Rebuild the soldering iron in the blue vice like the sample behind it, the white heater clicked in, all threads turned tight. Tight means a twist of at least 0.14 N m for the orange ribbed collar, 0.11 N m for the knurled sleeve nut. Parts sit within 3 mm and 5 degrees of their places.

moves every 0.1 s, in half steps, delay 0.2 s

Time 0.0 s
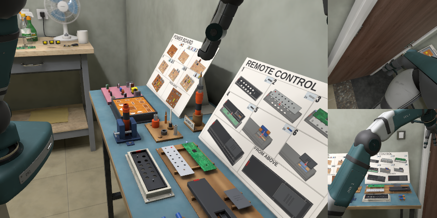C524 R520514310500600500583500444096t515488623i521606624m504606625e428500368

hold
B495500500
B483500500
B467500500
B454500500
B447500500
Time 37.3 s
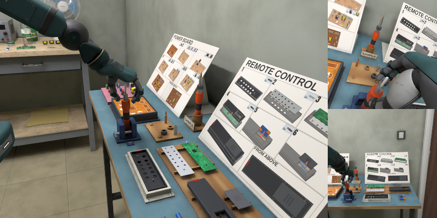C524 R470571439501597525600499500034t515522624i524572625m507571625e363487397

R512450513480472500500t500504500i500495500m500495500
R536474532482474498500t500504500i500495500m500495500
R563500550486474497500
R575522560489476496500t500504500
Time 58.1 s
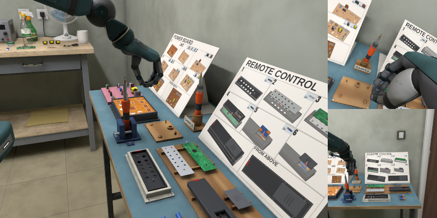C524 R481555441499598519600499506011t516533624i524558625m506560625e372488399

R436490495500496502500
R462504498
hold
R500502502
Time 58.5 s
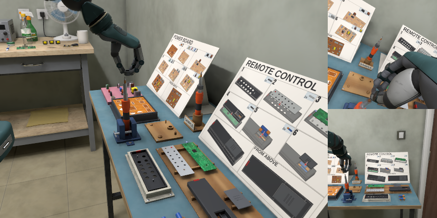C524 R470552440499598519600500508011t516533624i524558625m506560625e360486396

hold
R498500500498498500500
R498506502492488500500
R497514504485480503500
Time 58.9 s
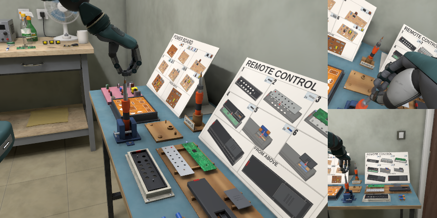C524 R470553440498598519600500508011t516533624i524558625m506560625e360486396

R502522502486484507500
R504526503492494511500
R504522503495498513500
R502516502495500513500
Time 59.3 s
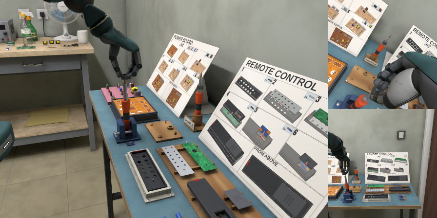C524 R470557440492599510598506518011t516533624i524558625m506560625e364487397

R502514500494500517500
R504512501494500519500
R504510501495500513500
R500508500t500513496
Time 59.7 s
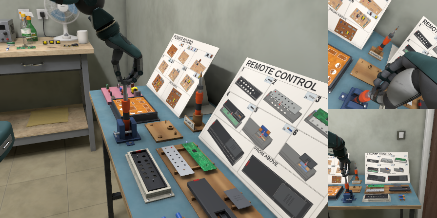C524 R470560440479598505596520517011t516533624i524558625m506560625e370488400

R496504499500500498500
R496502501501500496500
R496502497501500496500
R499502494501500494500
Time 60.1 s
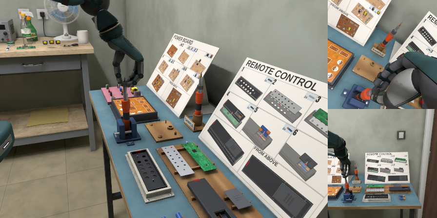C524 R469561440479598505597519518011t515533624i524558625m506561625e371488400

R499502496504500491500
R496502501505500485500
R495500503505500485500
R498500502505500487500
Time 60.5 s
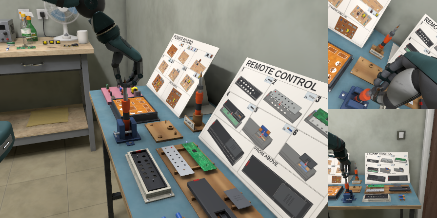C524 R469562440486599507598512518011t515533624i524558625m506560625e367487398

R500502500504500489500
R500502498504500491500
R500502498501500494500
R500502500
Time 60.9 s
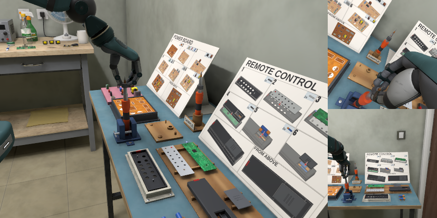C524 R469562440495599510598503518011t515533624i524558625m506560625e364487397

hold
hold
hold
hold
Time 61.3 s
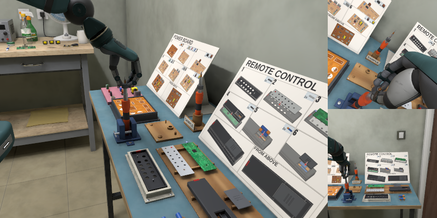C524 R469562440496599511598502518011t515533624i524558625m506560625e363487397

R500516500498496498500
R500532500496492497500
R500532500496494497500
R500522500
hold
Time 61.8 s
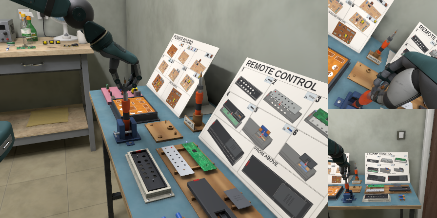C524 R469566440497600509598501522011t515533624i524558625m506560625e365487398

Rt500512496m500492496
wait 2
Rt500506498i500498499m500496498
Rt500500501i500499500m500500501
Rt500498500i500502500m500502500
Rt500496500i500504500m500504500
Rt500495499i500507500m500505499
Ri500507500m500505500
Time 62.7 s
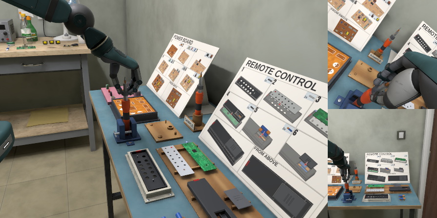C524 R469568440497600508598501522016t515531625i524560625m506563625e365487398

R500500500t500498500i500504500m500502500
hold
R500502500498496498500
R500502500495490495500
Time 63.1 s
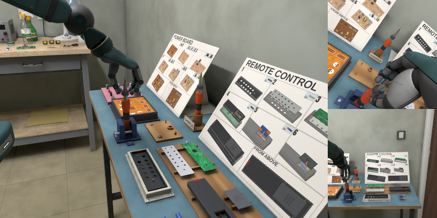C524 R469568440497600508598501522024t515527624i524566625m506567625e365487398

R500502500491484492500
R502504500489484492500
R510504492493490494500t500503500m500499500
R526502475496502497500t501507499i499498500m500497500
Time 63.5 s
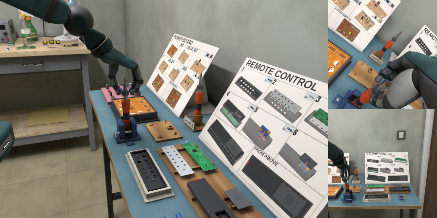C524 R470569440501600504595498530024t515527624i524566625m506566625e365487398

R520500494498500498500t500503500i499500500m500499500
R493500545500488500500t500501500i500499500
R467498563500484500500t501499500
R454500533t508504500
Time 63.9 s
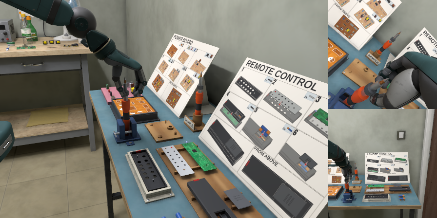C524 R473569439503600501594497533022t511528624i523565625m506565625e367487398

R470500477500504500500
R504498429500516500500
R534502432500518500500
R546502467i499499500m499493498
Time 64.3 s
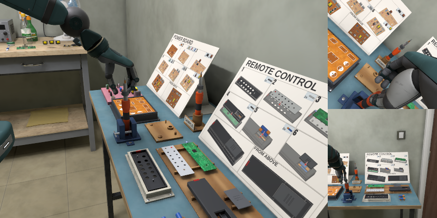C524 R466569441504600501593496536025t515528625i524565625m507572627e362487397

R529500518500498500500i499496500m500498500
R496500569500484500500
R466500567500482500500
R455500532
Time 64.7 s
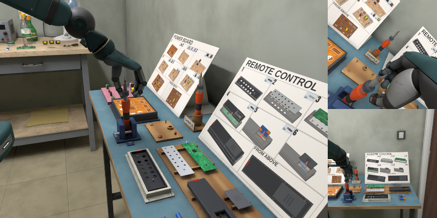C524 R472570441503600501594497535027t509523625i524565626m506565625e367487398

R470500477500504500500
R504498429500516500500
R533500431500518500500m500498499
R546502467m499493498
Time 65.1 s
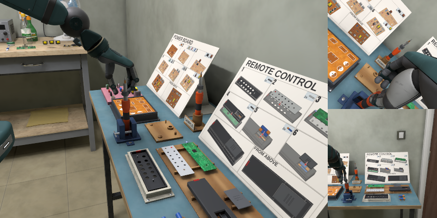C524 R466569441504600501593496536025t515528625i524565626m507572627e362487397

R531500519500498500500i499496499m500499500
R497502567500484500500
R466500567500482500500
R453500531
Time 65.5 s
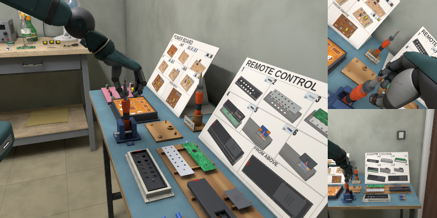C524 R473570439503600501595497532024t511526625i524565626m506565626e367487398

R470500477500504500500
R504498429500516500500
R534502432500518502500m499497499
R546504467m499492497
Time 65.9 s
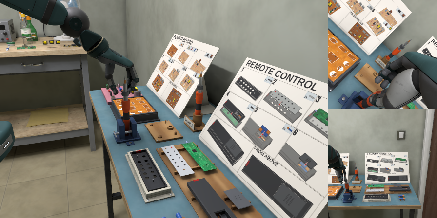C524 R466569441504600501593496536025t515528625i524565626m508572628e362487397

R529500518500498500500m500498499
R496500569500484498500
R466498567500482498500m500501500
R455498532
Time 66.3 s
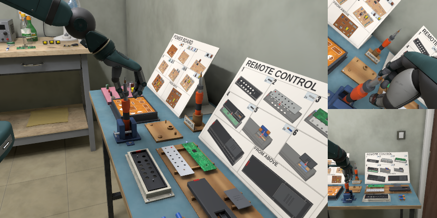C524 R473570439503600501595497532024t512526625i524565626m506565625e367487398

R472500478500504500500
R504500429500516500500
R533502431500518502500
R546502467m499493499
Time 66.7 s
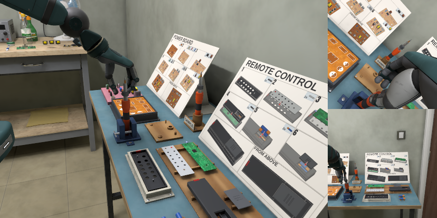C524 R467569439504600501594496534025t515528625i525567626m507571627e362487397

R531500519500498500500m500498500
R497502567500484500500
R466500567500482500500
R455498532
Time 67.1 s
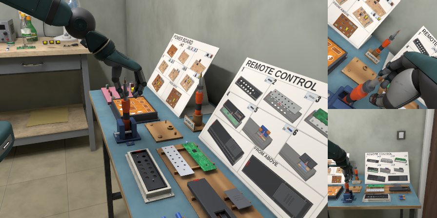C524 R472570441503600501594497534027t509523625i524565626m506565625e367487398

R470500477500502500500
R504498429500516500500
R533502431500518500500
R546504467m499493498
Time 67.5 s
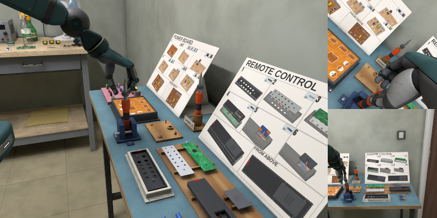C524 R466569441504600501593496536025t515528625i524565626m508572627e362487397

R531500519500498500500m500499499
R497500567500486500500
R466500567500482500500
R453500531
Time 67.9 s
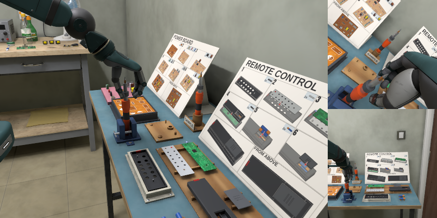C524 R472570441503600501594497534027t509523625i524565626m507565625e367487398

R470500477500504500500
R504498429500516500500
R534500432500518500500
R546502467m499492498
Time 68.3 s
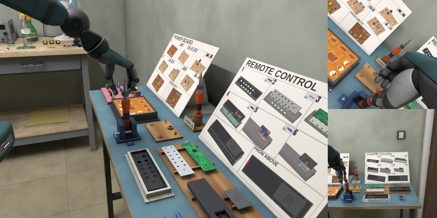C524 R466570441504600501593496536025t515528625i524565626m508572627e362487397

R529500518500498500500m499498500
R496502569500484500500
R466500567500482500500
R455498532
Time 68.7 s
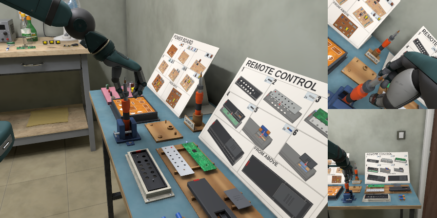C524 R472570441503600501594497534027t509523625i524565626m506565625e367487398

R470500477500504500500
R504500429500516500500
R525502440500516500500m500498499
R520502492500502502500m500493498
